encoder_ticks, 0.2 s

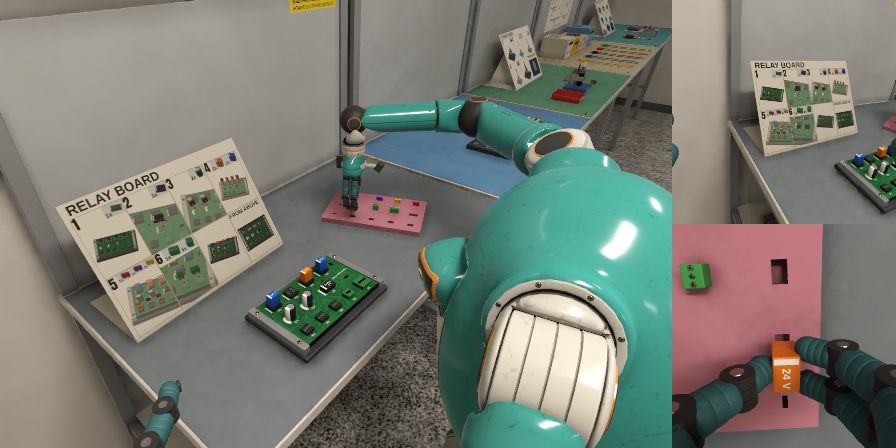R joints 68 70 -57 83 89 -88 -75, 504 -375 62, -2 3 -100, -21 98 3, 10, tips 0 -13 145, 12 15 147, -12 14 147. L joints 7 46 63 107 -65 86 -123, 349 479 326, 76 -64 -7, -64 -77 6, 126, tips 0 75 145, 12 -74 147, -12 -74 147. Torso joints 480. Base. Camera 61 555 664, 40 -74 -55, -88 -47 -1
2822,2849,1396,2996,3057,1052,1194,10,0,-13,145,12,15,147,-12,14,147,2123,2575,2768,3262,1305,3025,646,126,0,75,145,12,-74,147,-12,-74,147,480,0,0,2048

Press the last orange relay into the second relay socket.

2824,2850,1397,2996,3059,1049,1194,0,0,8,135,12,-2,140,-12,-3,140,2123,2575,2768,3262,1305,3025,646,126,0,75,145,12,-74,147,-12,-74,147,480,0,0,2048
